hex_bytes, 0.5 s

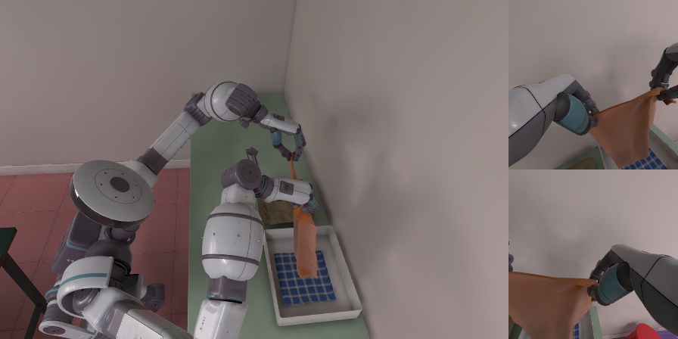R 192 767 668, 35 89 30, 92 -28 -26, 0, tips 23 52 151, 30 72 154, 6 69 153. L 171 739 857, 30 93 -21, -96 29 -5, 0, tips 22 -53 151, 30 -72 155, 6 -69 154. Base. Camera 1371, 4 69 73, 100 -6 0

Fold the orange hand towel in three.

800800800800800800FED800800800800800800800800800800800800800800800FFF8008008008008008008008008007E180A801
